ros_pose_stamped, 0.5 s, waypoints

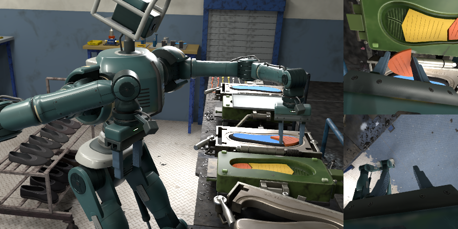R 315 -364 304, 0 -1 -100, 1 -100 1, 60. L 570 172 243, 9 -1 -100, -96 -27 -8, 52. Base. Camera 822 -970 743, -50 79 -36, 84 54 2
right_pose: {position: {x: 0.3155, y: -0.3639, z: 0.3038}, orientation: {x: 1.000, y: 0.006, z: 0.000, w: 0.003}}
right_gripper: {position: 0.0601}
left_pose: {position: {x: 0.5705, y: 0.1721, z: 0.2431}, orientation: {x: -0.796, y: 0.604, z: -0.038, w: 0.022}}
left_gripper: {position: 0.0516}
base: {forward: 0.0000, left: 0.0000, turn_left: 0.000}

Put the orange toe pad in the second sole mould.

right_pose: {position: {x: 0.3152, y: -0.3639, z: 0.3042}, orientation: {x: 1.000, y: 0.006, z: 0.000, w: 0.002}}
left_pose: {position: {x: 0.6184, y: 0.1120, z: 0.2318}, orientation: {x: -0.672, y: 0.735, z: -0.083, w: 0.030}}
left_gripper: {position: 0.0416}
